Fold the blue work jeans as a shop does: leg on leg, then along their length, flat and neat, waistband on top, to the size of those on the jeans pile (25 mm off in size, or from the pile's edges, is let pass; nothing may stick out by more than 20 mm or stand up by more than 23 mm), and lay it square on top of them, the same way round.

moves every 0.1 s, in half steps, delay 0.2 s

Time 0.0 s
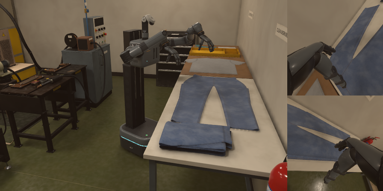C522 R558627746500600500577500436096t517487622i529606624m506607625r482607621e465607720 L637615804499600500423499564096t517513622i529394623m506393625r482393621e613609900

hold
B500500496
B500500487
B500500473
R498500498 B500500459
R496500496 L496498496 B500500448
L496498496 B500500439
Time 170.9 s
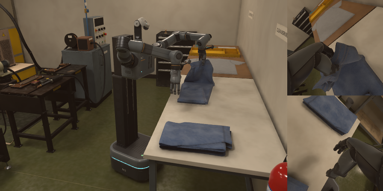C522 R553646642510591541478542412072t517502623i528591625m506591625r483591621e465569641 L628641778496599485473484405009t517464622i525438623m506437624r486440622e579588837

L487498449
L487496451498500502500
L487498451
L487498451498500500500
L487500451
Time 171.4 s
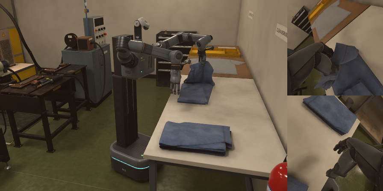C522 R553646642510591541478542412072t517502623i528591625m506591625r483591621e465569641 L625641765495599484473483405009t517464622i525438623m506437624r486440622e586589828

L487504449e520498459
L485510449e517488457
L485512449e515488457
L485516449e513486455
L487520449e511482453
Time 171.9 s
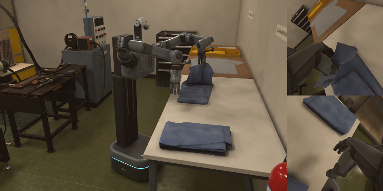C522 R553646642510591541478542412072t517502623i528591625m506591625r483591621e465569641 L621643751495599484473483405009t517464622i525438623m506437624r486440622e591588817

R500498500 L487522449
L487522449500500500500e511496451
L485526451e509494448
L487524451500500498500e509500450
L487524453e509508452
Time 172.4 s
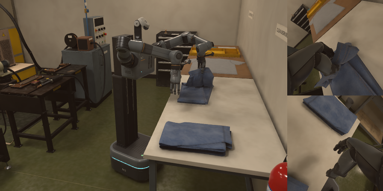C522 R553646642510591541478542412072t517502623i528591625m506591625r483591621e465569641 L618649737495599484473483405009t517464622i525438623m506437624r486440622e594586804

L487526455500500500500e507510452
L487526455
L487528453502500498500
L487530451
L487532451
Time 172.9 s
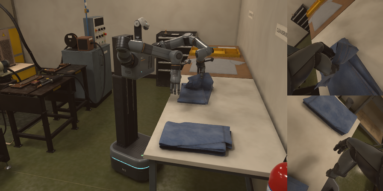C522 R553646642510591541478542412072t517502623i528591625m506591625r483591621e465569641 L614656724496599485473484405009t517464622i525438623m506437624r486440622e596589790

L487534453502502500500
L489534455
L488534459502500498500
L490530463
L492524469502500498500
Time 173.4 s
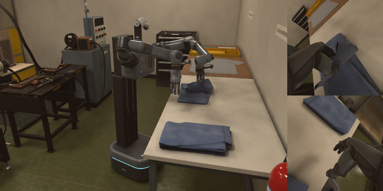C522 R553646642510591541478542412072t517502623i528591625m506591625r483591621e465569641 L611666711496599487472487405009t517464622i525438623m506437624r486440622e596595776

L493520478
L497512488
hold
hold
L498498500500500500500
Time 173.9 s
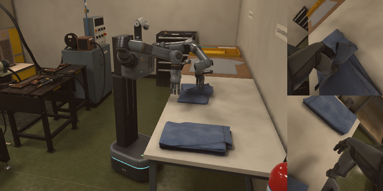C522 R553646642510591541478542412072t517502623i528591625m506591625r483591621e465569641 L609671705497599489473489405009t517464622i525438623m506437624r486440622e594598769

hold
hold
L498502496
L496504492502500500500
L495506486
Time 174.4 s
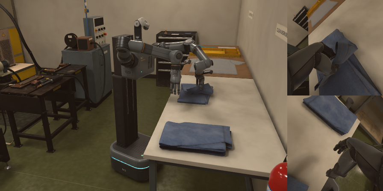C522 R553646642510591541478542412072t517502623i528591625m506591625r483591621e465569641 L609671705497599489473489404009t517464622i525438623m506437624r486440622e594598769

L495506484502500498500
L495508484502500498500
L495508482502500498500
L493510482502500500500
L493510480502500500500
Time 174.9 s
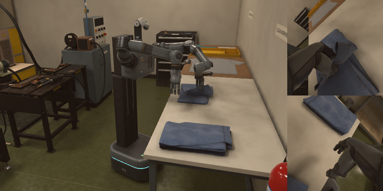C522 R553646642510591541478542412072t517502623i528591625m506591625r483591621e465569641 L608674701498600492472491404009t517464622i525438623m506437624r486440621e592600763

L493508480
L493508480502500498500
L495510482
L495510482
L495508482500500500500
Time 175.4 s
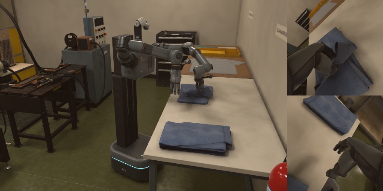C522 R553646642510591541478542412072t517502623i528591625m506591625r483591621e465569641 L606676696498600494472494404009t517464622i525438623m506437624r486440621e590603757

L495506484502500498500
L495504488
L497504490502500500500
hold
hold
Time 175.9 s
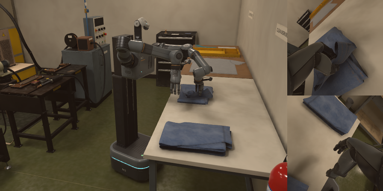C522 R553646642510591541478542412072t517502623i528591625m506591625r483591621e465569641 L605678692499600496472495404009t517464622i525438623m506437624r486440621e587605752

hold
hold
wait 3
L498500496
L496500492
L495500490
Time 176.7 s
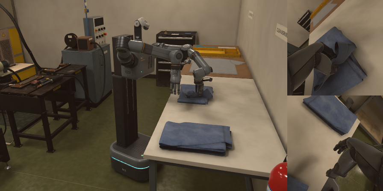C522 R553646642510591541478542412072t517502623i528591625m506591625r483591621e465569641 L605679692499600496473496404009t517464622i525438623m506437624r486440621e586605751

L497500488
L497500488
L495500488
L497500490
L496500492
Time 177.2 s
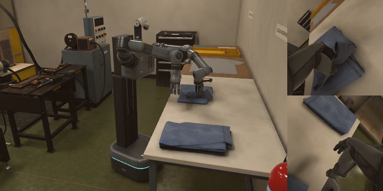C522 R553646642510591541478542412072t517502623i528591625m506591625r483591621e465569641 L604679689499600496473496404009t517464622i525438623m506437624r486440621e584606748

hold
hold
hold
L500498500498500500500
L500498500496500500500
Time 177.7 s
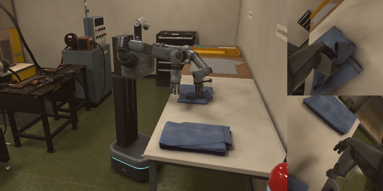C522 R553646642510591541478542412072t517502623i528591625m506591625r483591621e465569641 L604679687499600496473496404009t517464622i525438623m506437624r486440621e584606747

L500498500494500502500
Lt501494499i500503500
L498498498496500502500t500497500i500501500m500501500r500499500
L498498498494500502500t500505501i500498501m500498501r500495500
L500496500494500502500t500511501i501493501m500494501r499491500
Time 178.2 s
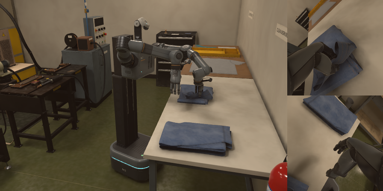C522 R553646642510591541478542412072t517502623i528591625m506591625r483591621e465569641 L604679687498600492472492404010t517464622i525438624m506437624r486440621e585606749

L500496500496500502500t500507501i500497501m500498501r500496499
L500496500496500502500t500511500i501493500m500494500r499493499
L500498500496500502500t500506500i500498500m500498500r500498500
L500498500494500502500t500510500i501494500m500493500r499493500
L500498500t500501500i500499500m500498500r500498500
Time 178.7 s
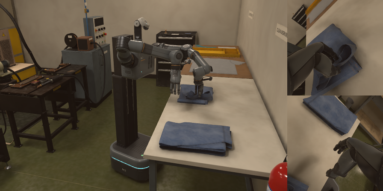C522 R553646642510591541478542412072t517502623i528591625m506591625r483591621e465569641 L604678687496599488473487405031t517478623i526430625m506430625r485430621e587605752

L500496502496500500500t500504500i501494500m500494500r499493500
L500496502494500502500t499500500i500497500m500498500r500497500
L500496500t500506500i501493500m500493500r499493500
L500498500496500502500t500501500i500498500m500498500r500499500
L500496500494500502500t500506500i501494500m500494500r499494500
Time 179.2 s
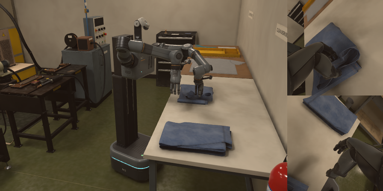C522 R553646642510591541478542412072t517502623i528591625m506591625r483591621e465569641 L603677687495598483473483405043t517483624i526424625m506424625r485423621e588604754

Lt500501500i500498500m500498500r500498500
L500498500496500502500t500506500i501494500m500494500r499493500
L500498500496500502500t500502500i500499500m500498500r500498500
L500496500494500502500t500507500i501494500m500494500r499494500
Lt500502500i500498500m500498500r500499500
